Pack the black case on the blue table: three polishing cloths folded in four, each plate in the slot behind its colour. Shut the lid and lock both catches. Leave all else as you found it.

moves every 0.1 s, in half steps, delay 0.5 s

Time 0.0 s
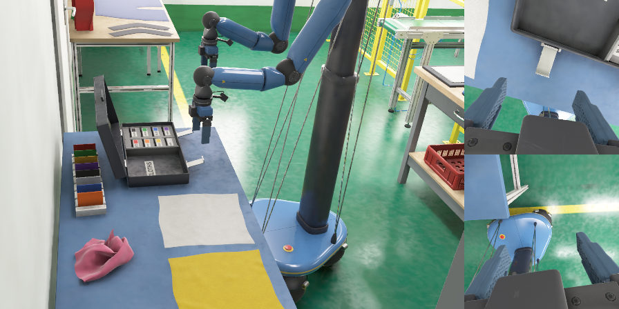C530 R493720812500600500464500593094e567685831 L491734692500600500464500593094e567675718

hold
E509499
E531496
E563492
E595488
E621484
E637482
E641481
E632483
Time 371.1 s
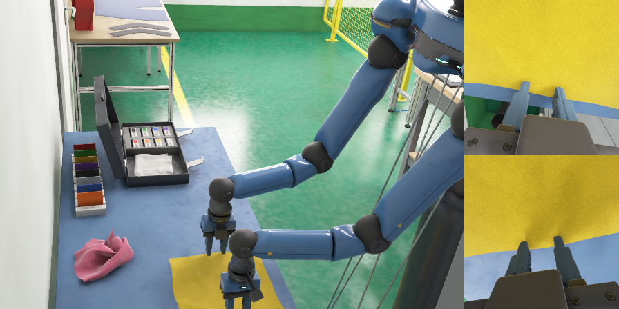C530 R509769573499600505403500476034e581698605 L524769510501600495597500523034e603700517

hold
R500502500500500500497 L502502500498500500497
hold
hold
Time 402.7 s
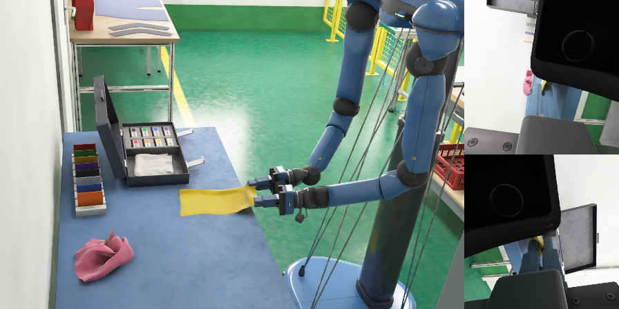C530 R536761659404513477487401498009e629710729 L540761634401513494513599502002e660709611

R477444495503498486500 L478444497502498484500
R477444495504498484500 L478446497502498482500
R476444497504498482500 L478446497504500482500
R476444497504498484500 L476444497504500484500
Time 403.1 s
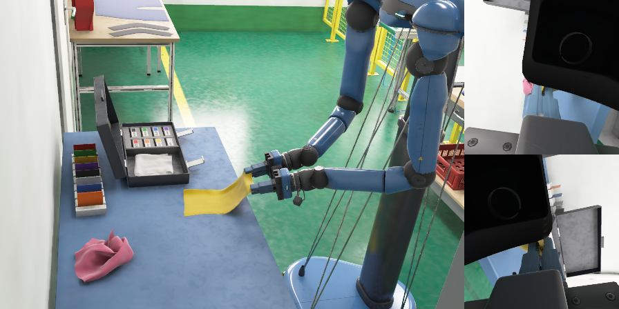C530 R532748658406525476475403496009e633709733 L536748633403525492524597504002e663709610

R473444494503498486500 L474446496502498484500
R471446493503498486500 L472446496502498484500
R471446493503500486500 L470446495503500486500
R468446495503500486500 L468446495503500486500
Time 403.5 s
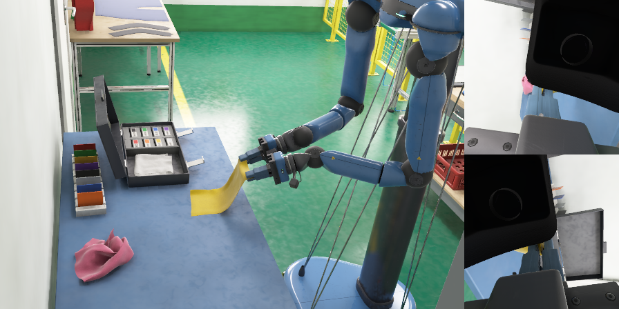C530 R526735657410536475464407494009e633710731 L531735632407536491536593507002e661709611

R468448495503500486500 L468446495503498486500
R468448495503498486500 L470446495503498486500
R468446495503498486500 L470446495503498486500
R470444495503500486500 L471446493503498486500
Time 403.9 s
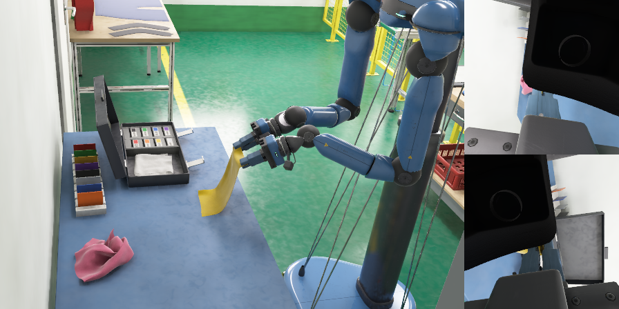C530 R520723656416547474454412491009e628710724 L525723632412548492547588509002e652710615

R474442496503500488500 L477444495503498488500
R480440496503498488500 L482440496503498488500
R482440496503498488500 L484438496503498488500
R484440496503500488500 L484440496503498488500
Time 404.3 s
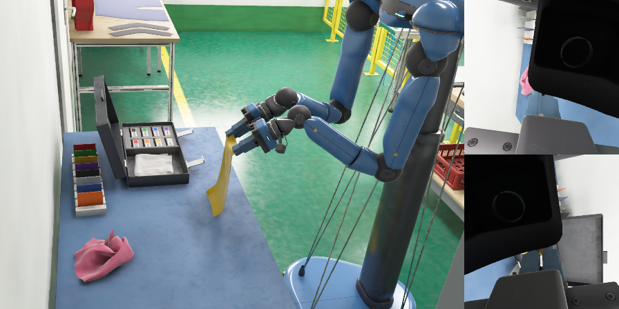C530 R513711655421556475445417489009e617710715 L518711631418556493556582511002e638710618

R486450497502500490500 L486450497502498490500
R488462497502498492500 L490462498502498492500
R494480499 L494478499
R500492500 L498492500498500498500
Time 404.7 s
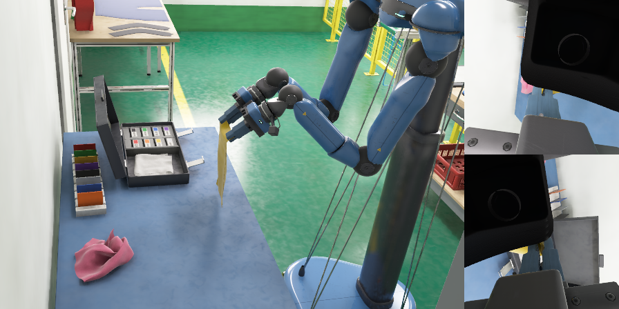C530 R508698654427564476437424486009e603707706 L513698630424564493563576514002e622707621

R502498500
hold
hold
hold
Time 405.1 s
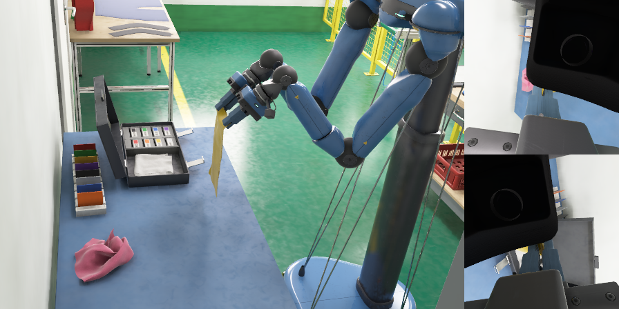C530 R504687653433570476432429484009e592702700 L510687629429570493568571516002e609702623

hold
hold
L502500500
B501499500
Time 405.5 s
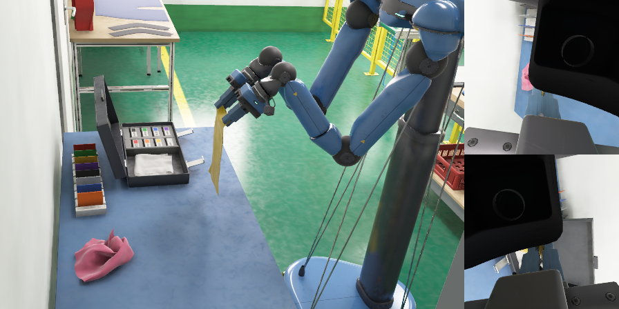C530 R504686653433570476431429484009e591701699 L510686629430571493569571515002e607701623

B503493500
B507483500
B512472501
B517462501
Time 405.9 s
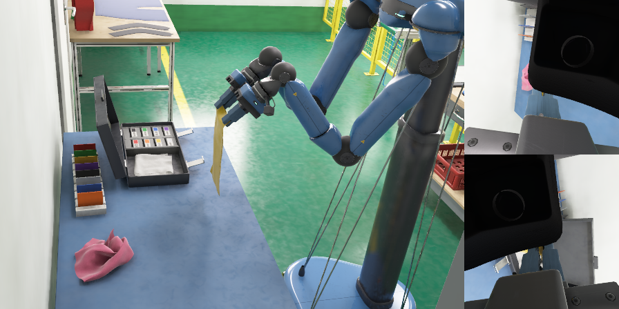C530 R504687653433570476431429484009e591701699 L509686629430571493569571515002e607701623

B521453500
B524447500
B525444500
B525444500
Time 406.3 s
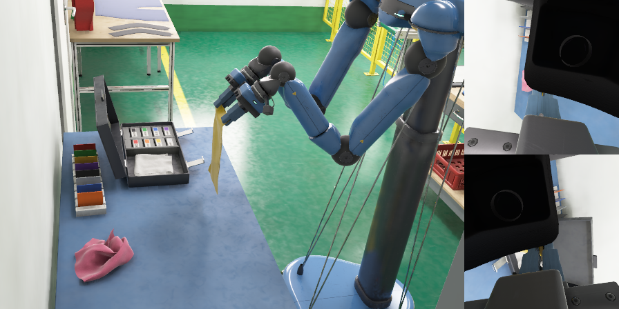C530 R503686655433570476432429484009e589701702 L508686631429570493569571516002e605701626

B524445501
B523449501
B520455500
B516463500
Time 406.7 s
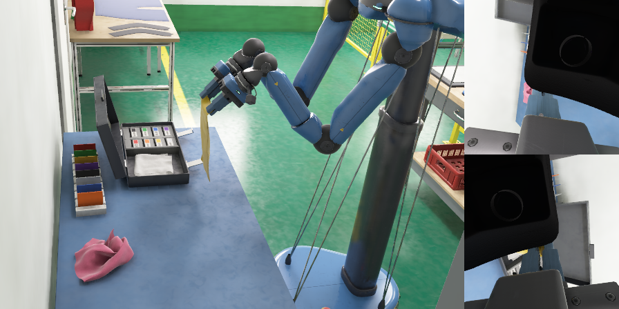C530 R489687674433570476431429484009e576701720 L494687649429570492569571515002e592701644

R503498495 B512472500
B508483500
B503493500
hold
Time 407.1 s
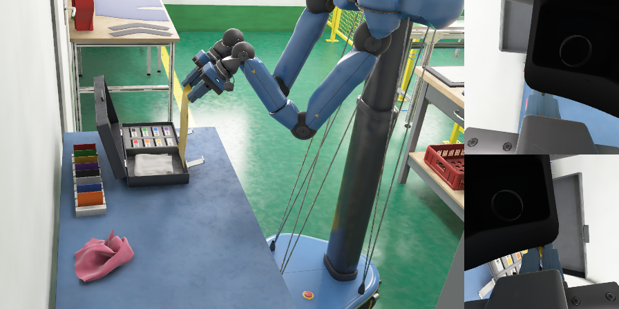C530 R473687695433570476431429484009e560701741 L478687671430571492569571515002e576701665

hold
hold
hold
hold
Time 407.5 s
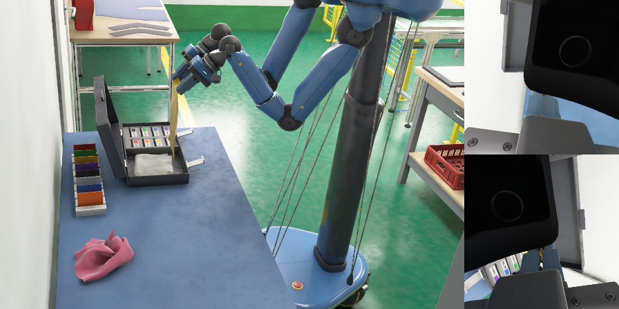C530 R464687708433570475431429484009e551701753 L469687683430571492569571515002e568701677

hold
hold
hold
hold
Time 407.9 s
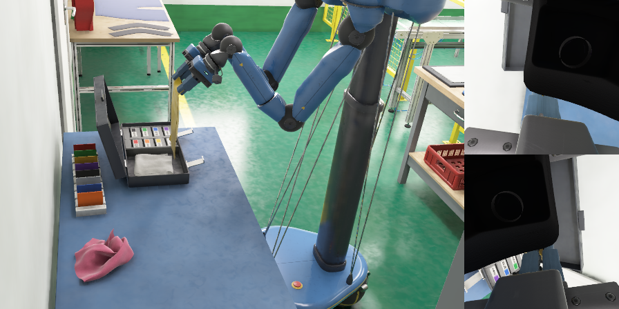C530 R465686706433570476432429484009e551701753 L471686682429570492569571516002e568701677

hold
hold
hold
hold
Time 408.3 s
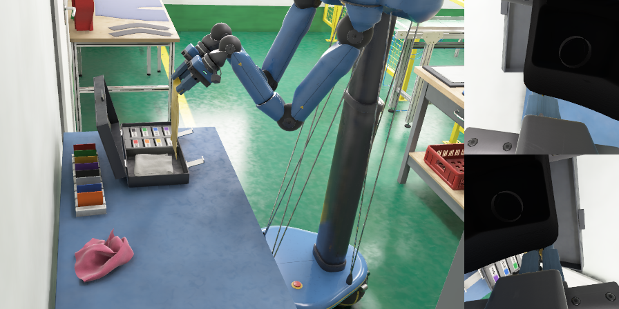C530 R464687707433570476431429484009e551701753 L470687683430571492569571515002e568701677

hold
hold
hold
hold
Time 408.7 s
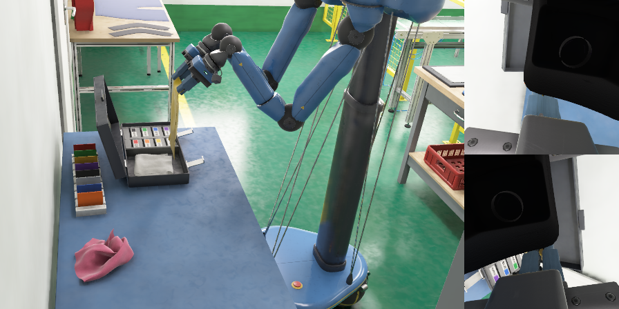C530 R465686707433570476431429484009e551701753 L470687682429571492569571516002e568701677

hold
hold
R500518502500500498500 L498518500
R497538503501502496500 L496538501502502498500
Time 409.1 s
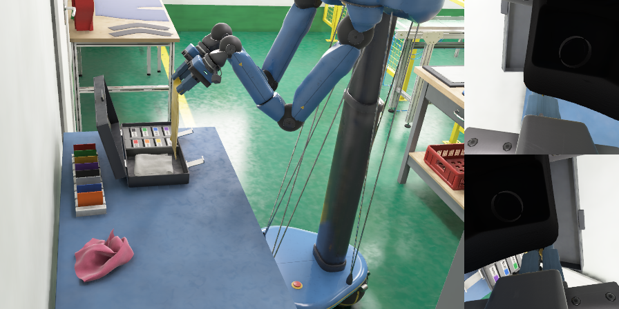C530 R465687707433570476431429484009e551701753 L470687682430571492569571516002e568701677

R496544501501502496500 L498546502503502497500
R496544499501500496500 L498544500501500494500
R498544500501500494500 L498542498501500494500
R496542501501500494500 L496542499501500496500
R488536497501500494500 L488538497501500494500
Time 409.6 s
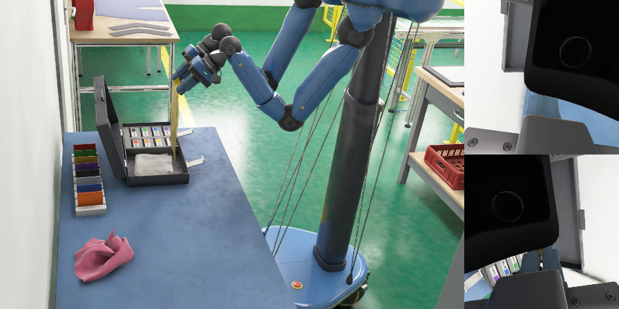C530 R464688707433571476431429484009e552702753 L470688682430571492569571516002e569701677

R480532496501500494500 L480532496501500494500
R471522493501500494500 L471522493501500494500
R465514492501500494500 L463514492502500492500
R461512491501500494500 L461512491502500492500
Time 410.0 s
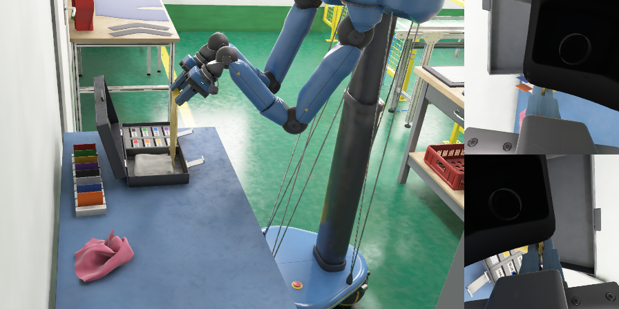C530 R463699707436574477428433484009e555703756 L469699682432573494572568516002e573703675

R463514492501500494500 L463514492501500494500
R465518492501500494500 L467516492501500496500
R469520493501500494500 L469520493501500496500
R471522493501500496500 L469524493501500494500
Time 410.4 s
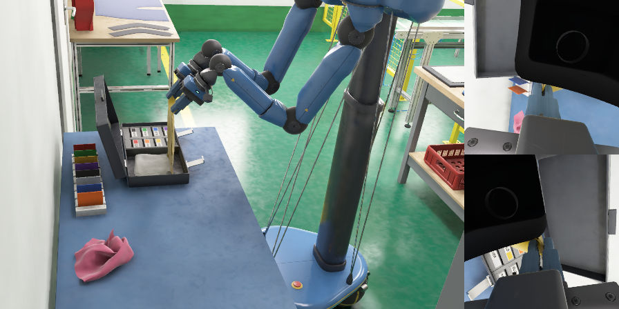C530 R459705706439576478425436483009e552702755 L465706681435576494574565517002e570702675

R471526493501500496500 L471526493501500494500
R471530493501500494500 L473528494501500496500
R473530494 L473528494501500496500
R475530494501500496500 L473530494501500494500
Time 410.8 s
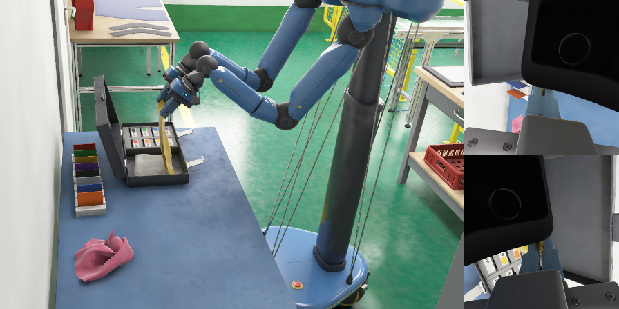C530 R451709704443580479422440483009e546699752 L456709679439579495578561517002e563699675

R475530494501500496500 L475530494
R475530494501500496500 L475530494501500496500
R475530494501500496500 L475530494501500494500
R477532495501500494500 L477532493
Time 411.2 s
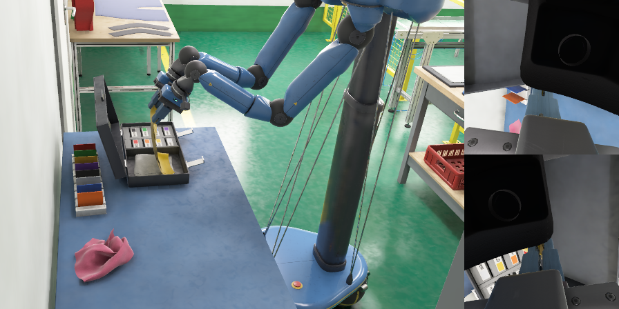C530 R444715702447582480420443482009e540695751 L449715678442582496580557518002e558695674

R479534495501500494500 L479534495501500496500
R478534497501500496500 L480534496501500494500
R480534498501500496500 L480534496501500494500
R484526496499500496500 L484528496
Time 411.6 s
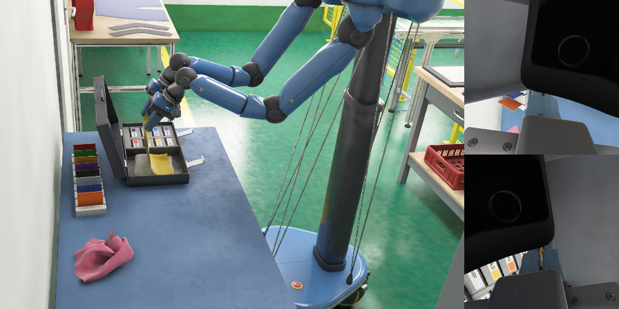C530 R438722701449584480418446482009e536692749 L443722677446584497582554518002e553692674

R488520497 L488520497500500498500
hold
L500500500
hold
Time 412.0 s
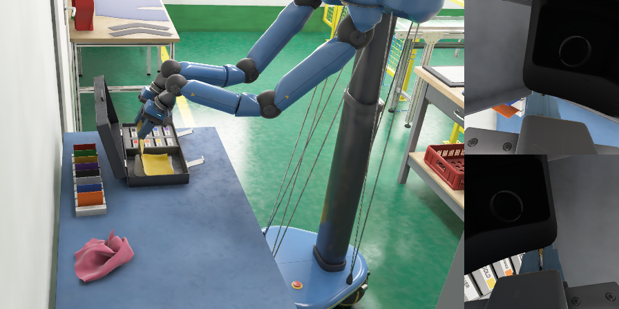C530 R432730700453586481416450481009e531688748 L438730675449586497584550519002e547688673

hold
R500500500
R500502500 L502502500
R506508501 L506508501
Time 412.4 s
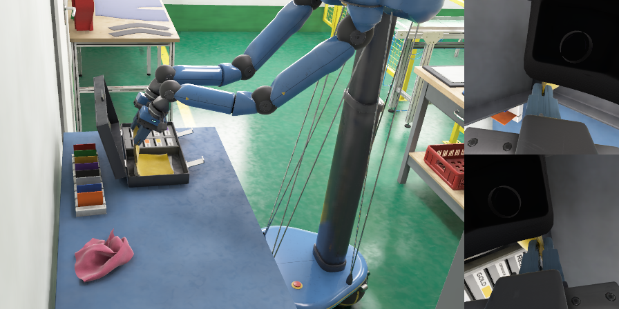C530 R429735699455587481415451481009e528685747 L435735675451587498585549519002e544684673

R514514503 L512514503500500502500
R521520505499500504500 L521522505
R527524506 L527524506499500504500
R531524507501500504500 L529524507499500506500
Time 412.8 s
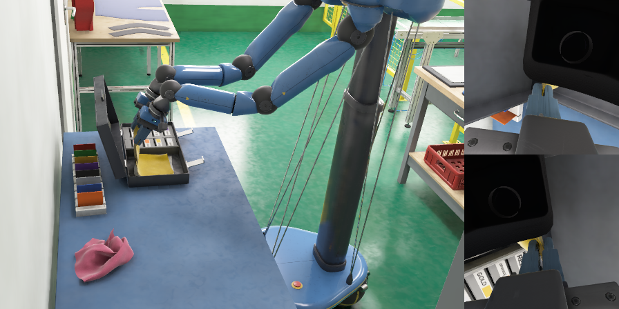C530 R430735699454587481415451481009e528685747 L435735675451587498585549519002e544684673

R529522507499500506500 L531522509499500506500
R531524507499500506500 L531522509499500504500
R531524507499500506500 L531522507499500504500
R529524507499500506500 L529524507499500506500
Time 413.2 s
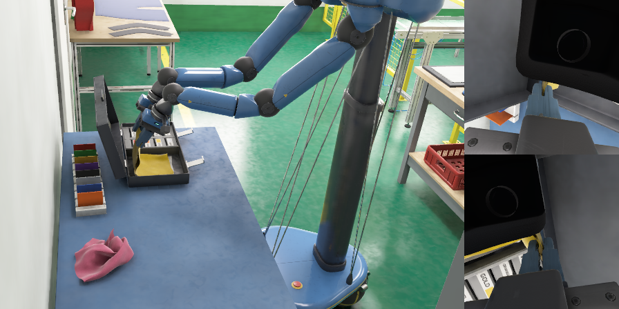C530 R432738700454586480415450481009e531688748 L438738675450587498585550519002e547687673

R529524507499500506500 L529526507499500506500
R527526506499500506500 L527526506499500506500
R527528508499500506500 L527528506499500506500
R525528508499500506500 L527528506499500506500
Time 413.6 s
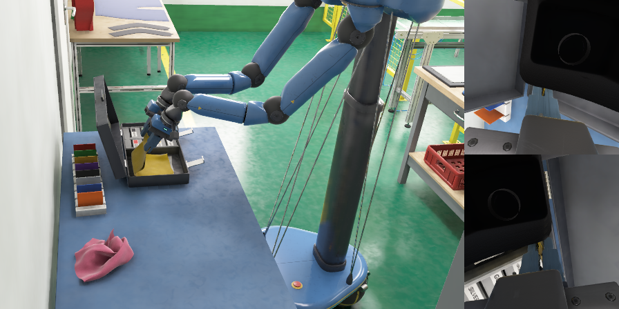C530 R439743702450585480417447481009e539694751 L444743677447585497583553518002e556694674

R525528506499500506500 L525528506499500506500
R525528506499500506500 L523528505499500506500
R525530506499500506500 L523530505499500506500
R523530505499500506500 L523530505499500506500
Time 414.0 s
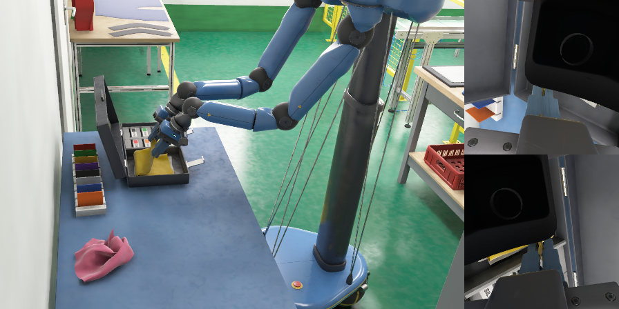C530 R445749703447582479420443482009e547700754 L451749678443582496580557518002e564699674

R521530505499500506500 L523528507501500506500
R518524504499500504500 L520524504499500506500
R514518503500500502500 L514518503499500504500
R508508502
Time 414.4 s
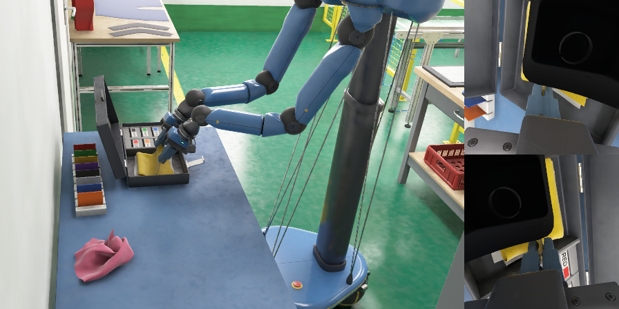C530 R451756705443579478422439483009e554703757 L456756680439579495578560517002e571703674

hold
hold
hold
hold
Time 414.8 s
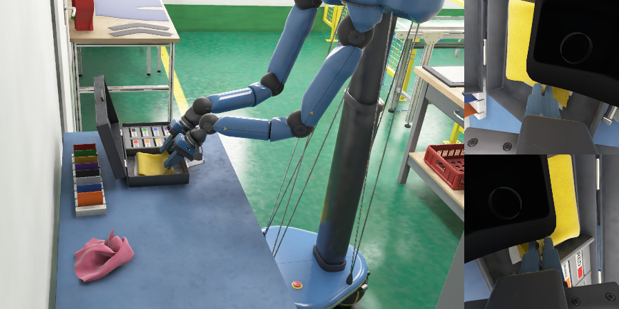C530 R456762706440577478425436483009e559705760 L461762681436577494575564517002e577705674

hold
R500500502
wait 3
R500498500500500500513 L500500500500500500520
R500500500
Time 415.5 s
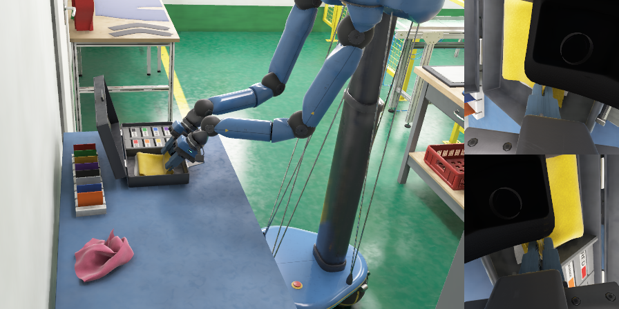C530 R457763706440577478425436483009e560706760 L462763681436576495575564517002e578705674

L500502500
hold
hold
hold
R502498500 L502498500
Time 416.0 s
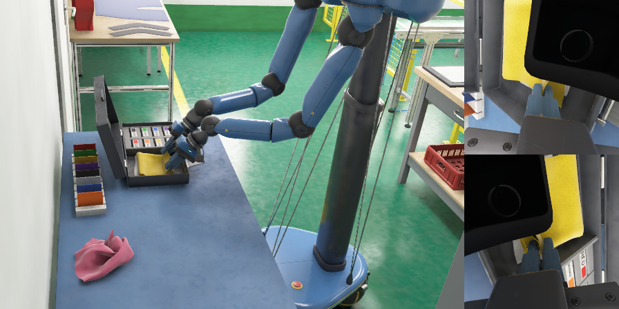C530 R457763706440577478425436483009e560706760 L462763681436576495575564517002e578705674

R508492502 L508492502
R514486503500500498500 L514486503500500498500
R520478504501500496500 L520478504501500496500
R523472505501500496500 L523472505501500496500
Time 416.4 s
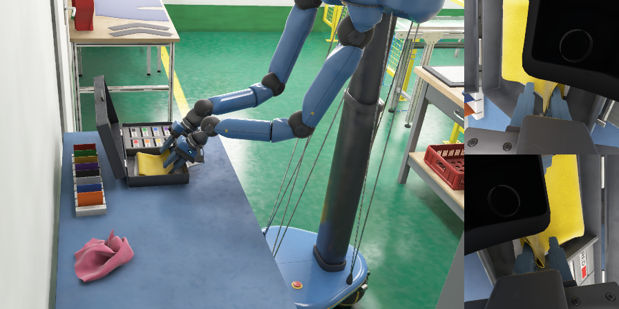C530 R457763706440577478425436483022e559706760 L462763681436576495575564517022e578705674

R523470505501500496500 L523470505501500496500
R521470505501500496500 L523470505501500496500
R520468502501500496500 L520468504501500496500
R520468502 L518466504501500496500
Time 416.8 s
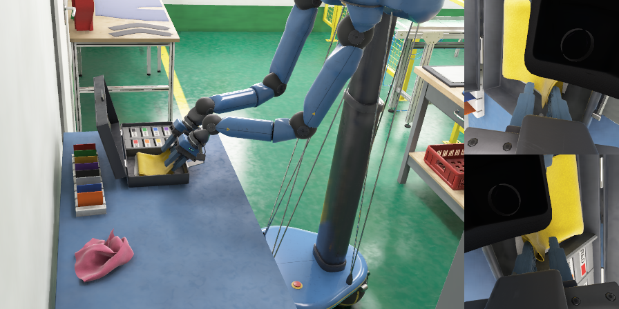C530 R459761707441577478424437483022e561706761 L464761682436577495575563517022e580706674

R518466504501500496500 L520466504501500496500
R517466506 L520468504501500496500
R518466504500500498500 L518468504
R520466504501500496500 L518466504500500498500
